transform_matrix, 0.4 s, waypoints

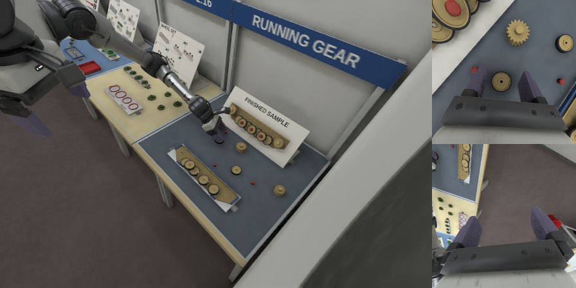R 496 37 537, 2 6 -100, 51 -86 -5, 94. L 438 560 52, 57 32 -76, 50 -87 0, 61. Base. Camera 894 21 799, -44 48 -76, 70 71 5
right matrix: 0.860 0.510 0.017 0.496 0.508 -0.859 0.062 0.037 0.046 -0.045 -0.998 0.537; gripper: 0.094
left matrix: 0.658 0.496 0.566 0.438 0.378 -0.868 0.321 0.560 0.651 0.003 -0.759 0.052; gripper: 0.061
base: 0.000 0.000 0.000

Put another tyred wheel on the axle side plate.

left matrix: 0.659 0.496 0.566 0.438 0.378 -0.868 0.320 0.559 0.650 0.003 -0.760 0.024
